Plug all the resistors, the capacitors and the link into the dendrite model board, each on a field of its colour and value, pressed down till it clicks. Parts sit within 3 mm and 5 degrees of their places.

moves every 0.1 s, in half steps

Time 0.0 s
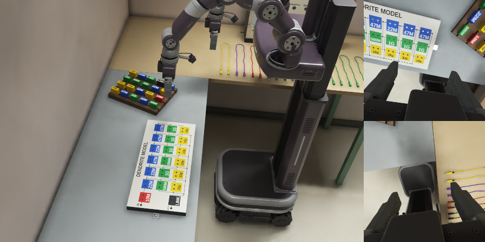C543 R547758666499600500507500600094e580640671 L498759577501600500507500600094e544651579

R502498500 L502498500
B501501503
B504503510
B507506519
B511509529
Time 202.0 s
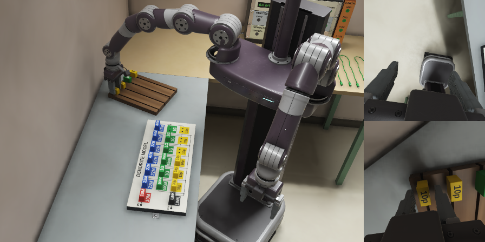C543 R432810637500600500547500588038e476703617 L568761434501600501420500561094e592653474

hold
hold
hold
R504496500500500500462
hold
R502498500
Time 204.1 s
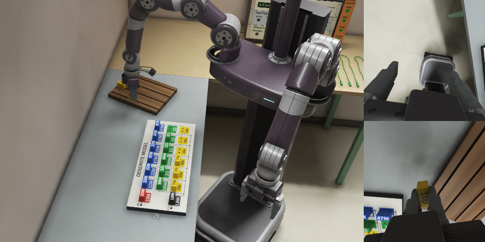C543 R458795604500600501479499598018e478671600 L568761434501600501420500561094e592653474

R558498432498462500500
R558498432500462500500
R558498434500464500500e497492444 Le500502500
R558498432500464500500e495494440 Le500504500
R558498434500464500500
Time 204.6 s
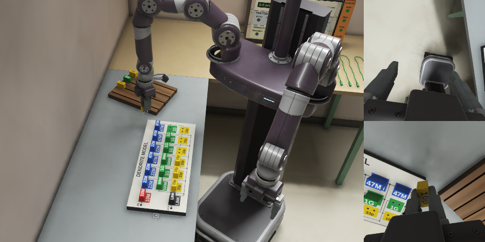C543 R473795586499600500447499585018e478668585 L568761434501600501420500561094e592653474

R558498434500462498500
R558498432498462498500
R558498432498464500500
R556498433498462500500
R558498432498462498500
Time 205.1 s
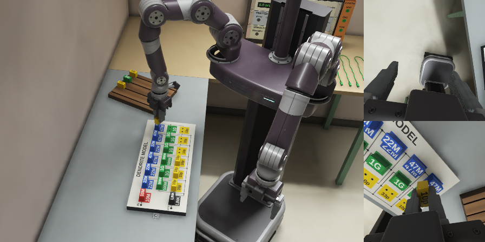C543 R488795567500600501420499561018e483668565 L568761434501600501420500561094e592653474

R556498433498464498500
R556500433498464500500
R556502433498462500500
R556506435498462498500
R551520439498464498500
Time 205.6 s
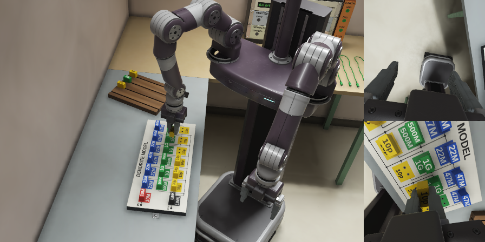C543 R502795551500600501406499533018e496669542 L568761434501600501420500561094e592653474

R542536450498466500500
R529542467498474500500
R511538485498486498500
R502526496
R500512500500500500500
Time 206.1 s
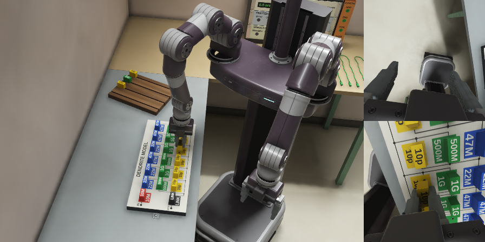C543 R509804541500600500401500510018e502679532 L568761434500600501420500561094e592653474

R500502502
hold
hold
hold
R496500502
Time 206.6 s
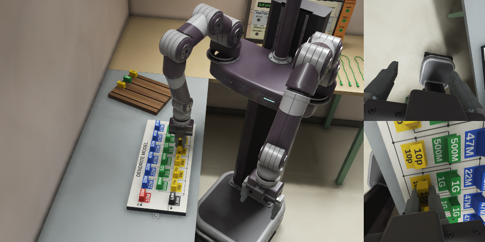C543 R509805541500600500401500511018e502680532 L568761434500600501420500561094e592653474

R496504502
R498508502
R500510502
R502510502
R500508500
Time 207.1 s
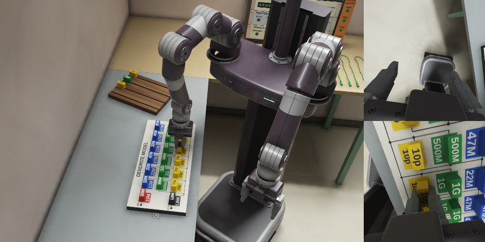C543 R509808541500600500401500511018e501682532 L568761434500600501420500561094e592653474

R500510500
R500512500
R500514500
R500514500
R500514500
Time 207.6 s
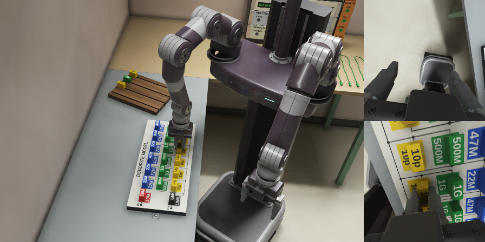C543 R509809541500600500401500511018e501684532 L568761434500600501420500561094e592653474

R500518500
R500522500
R500524500
R500524500
R500500500
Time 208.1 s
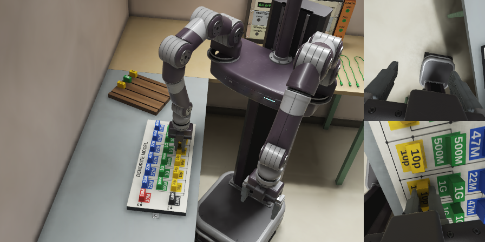C543 R509811541500600500401500511018e501685531 L568761434500600501420500561094e592653474

hold
hold
hold
hold
hold
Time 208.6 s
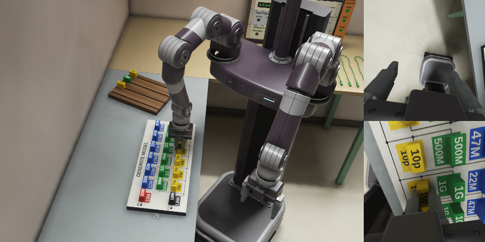C543 R509811541500600500401500511018e501685532 L568761434500600501420500561094e592653474

R500500500500500500520
hold
hold
hold
R500494502
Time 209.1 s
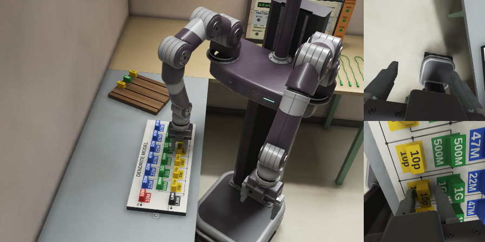C543 R509811541500600500401500511038e501685531 L568761434501600501420500561094e592653474

R500476502498502500500
R498458504498508500500
R484450526500522500500
R468452549500534500500
R456468568500538500500
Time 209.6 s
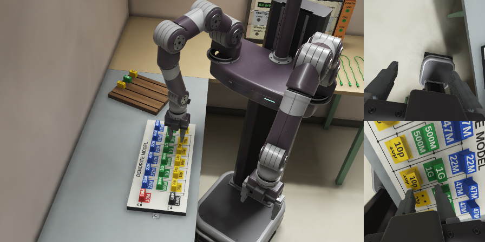C543 R504800548500600499404500529038e497675539 L568761434500600501420500561094e592653474

R451486577502540500500
R449496579502540500500
R449500577500540500500
R449500579500540502500
R449498579502540502500
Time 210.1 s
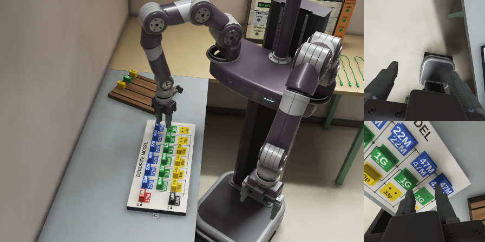C543 R490799569500600499421501561038e482673564 L568761434501600501420500561094e592653474

R449498577502538500500
R451500579502540500500
R449500579502540502500
R449500577502540500500
R449498577502540500500
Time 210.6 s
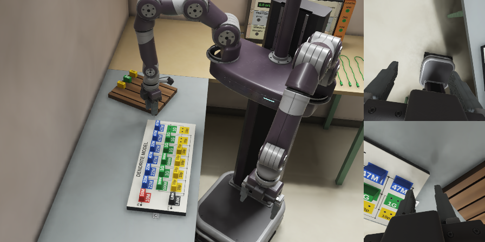C543 R477799590501600499448501585038e478673588 L568761434501600501420500561094e592653474

R451498577502540502500
R449498579500540502500
R449500577500540500500
R451500577500540500500
R453500579500540500500
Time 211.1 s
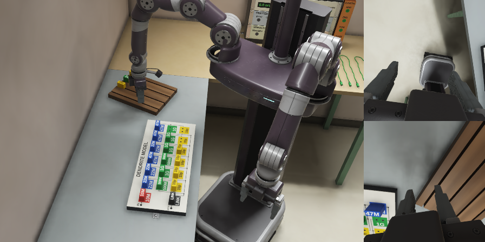C543 R463799611501600499483501598038e478674605 L568761434501600501420500561094e592653474

R451498577502538502500
R451498577502538502500
R451498577502540502500
R451498577502540500500
R451498577500538500500
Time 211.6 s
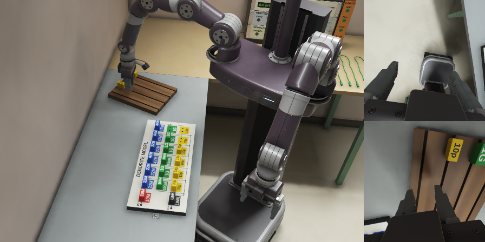C543 R449799632501600500520500598038e479680617 L568761434501600501420500561094e592653474

R451500575500538502500
R454506570502536502500
R460512564502532502500
R472518545502522502500
R486522523500512500500
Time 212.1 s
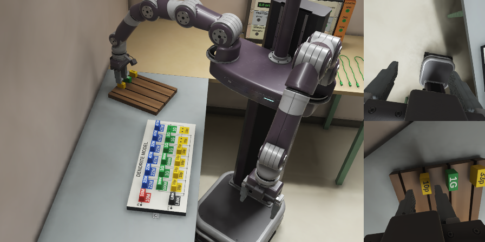C543 R438803648500600500546500589038e479694624 L568761434501600501420500561094e592653474

R495514509
R500504502502502502500
hold
hold
R504514500
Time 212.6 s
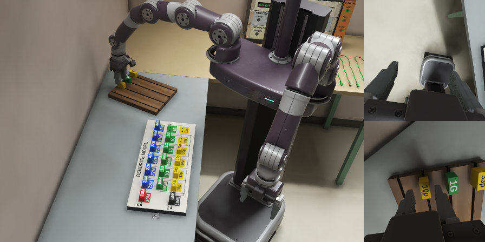C543 R438804649500600500547500588038e479697625 L568761434501600501420500561094e592653474

R506530499
R506528501
R504518502
R504508500
L504500500
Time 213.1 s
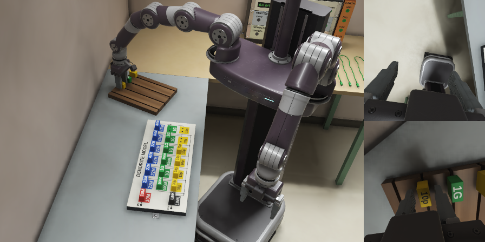C543 R439810649500600500547500588038e480703625 L568761434501600501420500561094e592653474

R502498500
hold
R502498500500498500462
hold
hold
hold
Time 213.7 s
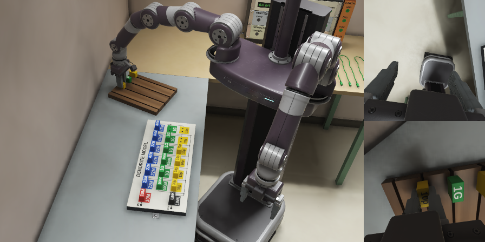C543 R439811649500600500547500588018e480703625 L568761434501600501420500561094e592653474

R502494502
R502478502
R504458500500498500500
R507440493498486500500
R517434484498472500500
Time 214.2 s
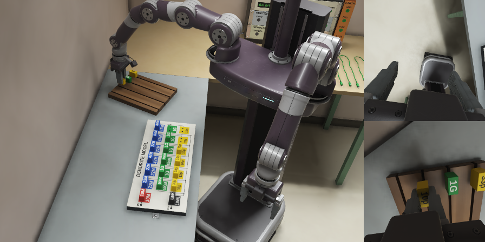C543 R439805649500600501545500589018e480694625 L568761434501600501420500561094e592653474

R531444471500466500500
R546462458500464498500
R554480449500462498500
R555492447498462498500
R557498447498464498500
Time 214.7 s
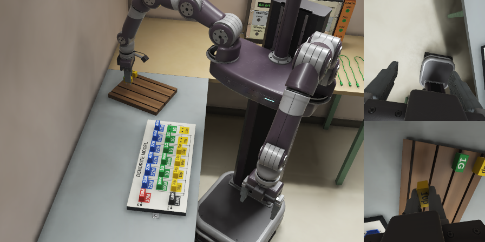C543 R450794637500600500510500599018e481677620 L568761434501600501420500561094e592653474

R557498447500464500500
R557498447500462500500
R555498447498462498500
R557498447498464498500
R557498447500464500500
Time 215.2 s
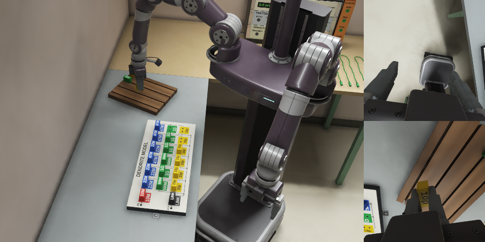C543 R465794622500600500476500597018e482671614 L568761434501600501420500561094e592653474

R555498447500464500500
R557498447500464500500e494488474 Le500502500
R557498447498462500500e491492473 Le500504500
R557498447500462498500e495496466
R557498447500464498500e499500462
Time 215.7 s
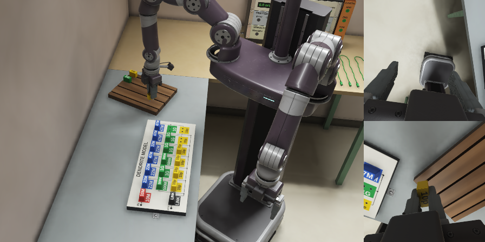C543 R479794607500600500444500583018e481668606 L568761434501600501420500561094e592653474

R556498449498464500500e498502460
R556498449498464500500e496504458
R556498449500464500500e494506454 Le500500498
R555498447500462500500
R557500447498462500500
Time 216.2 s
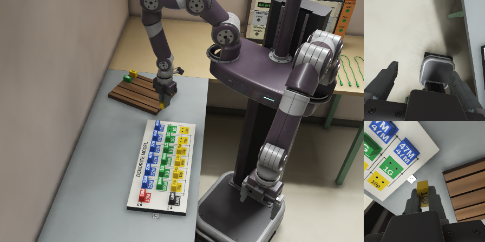C543 R494794593500600501419500558018e481669593 L568761434501600501420500561094e592653474

R556500449498464500500
R556500449498464500500
R556504449498464500500
R554512449500464500500
R546526456500464498500
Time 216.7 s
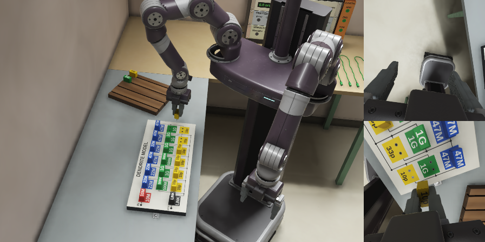C543 R508796578500600501404500528018e482675572 L568761434501600501420500561094e592653474

R535538467498466498500
R520540482498478500500
R508532495
R502516502500498500500
hold
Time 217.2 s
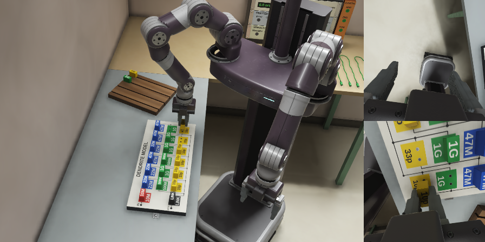C543 R513805573500600500401500511018e484685562 L568761434501600501420500561094e592653474

hold
hold
R500502500
R498506502
R498508502
R500508500
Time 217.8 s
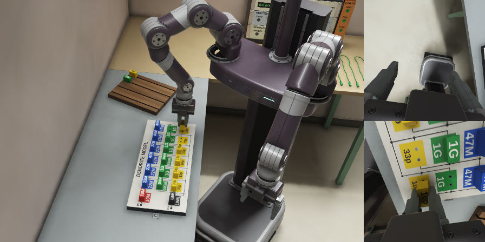C543 R512806573500600500401500511018e484687563 L568761434501600501420500561094e592653474

R502508500
R502510502
R500510500
R500510500
R500512500
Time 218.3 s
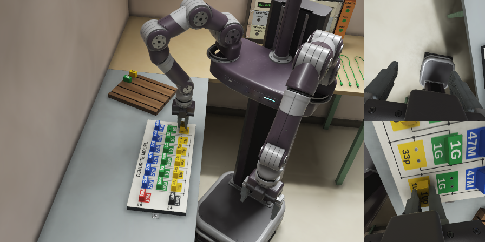C543 R512808573500600501401500511018e483689562 L568761434500600501420500561094e592653474

R500514500
R500514500
R500516500
R500518500
R500522500
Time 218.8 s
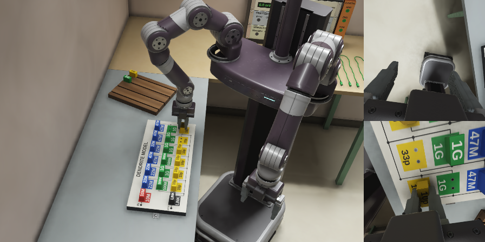C543 R512809573500600501401500511018e483690562 L568761434500600501420500561094e592653474

R500526500
R500524500
R500500500
hold
L500498502
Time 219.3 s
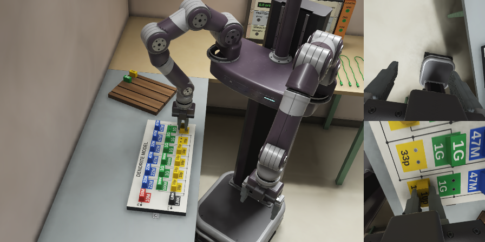C543 R512811573500600501401500511018e484691562 L568761434501600501420500561094e592653474

hold
hold
hold
R500500500498500500520
hold
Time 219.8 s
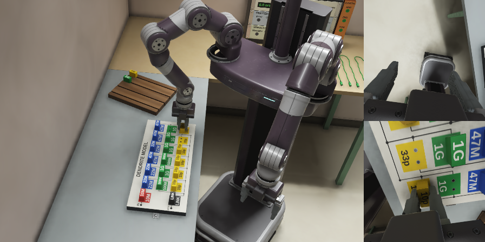C543 R512811573500600500401500511035e483691562 L568761434501600501420500561094e592653474

hold
hold
R502494502
R502476502500504500500
R497458506500510500500
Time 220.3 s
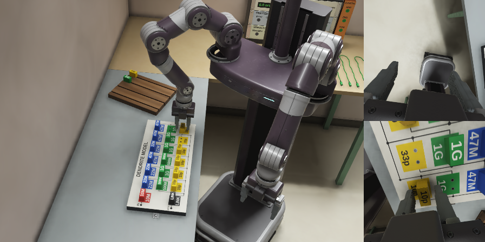C543 R512809573500600500401500512038e483689563 L568761434501600501420500561094e592653474

R484450522500522500500
R471454539500534500500
R461470554500538500500
R453486561500538500500
R450494563500540500500
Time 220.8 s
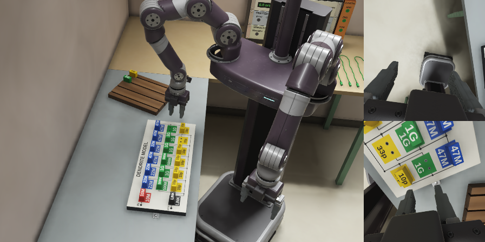C543 R504799584500600499408500539038e480677583 L568761434501600501420500561094e592653474

R452498563502540500500
R454500562502538500500
R453500562502538500500
R452498563502540500500
R452498563500540500500
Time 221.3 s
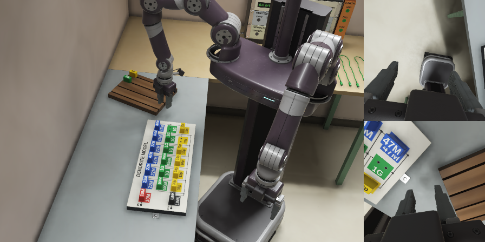C543 R491799601501600500429501570038e481673603 L568761434501600501420500561094e592653474

R452498563500538502500
R452498563502538502500
R453500561502538500500
R453498561502540500500
R453498561500538500500
